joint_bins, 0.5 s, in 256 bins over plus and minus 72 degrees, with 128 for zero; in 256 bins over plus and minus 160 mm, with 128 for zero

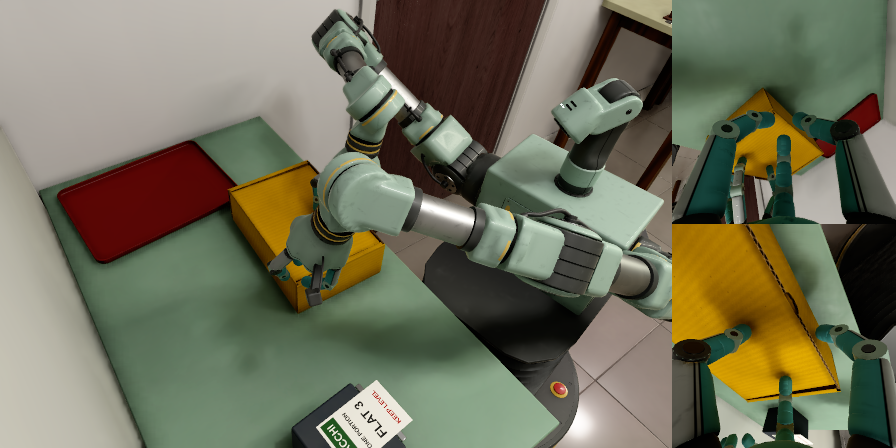R joints -20 124 55 129 -92 105 101, 340 -286 92, 22 -4 -97, -28 95 -10, 83, tips 0 -50 147, 42 24 147, -42 27 146. L joints 126 -17 -104 36 -72 100 4, 518 -211 150, 8 -37 -92, 94 -29 20, 25, tips 0 20 147, 18 -10 147, -18 -10 147. Torso joints 48. Base. Camera 832 153 768, -51 -46 -73, -71 70 4

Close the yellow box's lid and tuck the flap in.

131 130 128 124 130 131 124 157 128 127 128 130 129 128 127 127 129 128 128 128 129 128 128 128 44 128 128 128 128 128 128 128 128 128 128 128 128 128
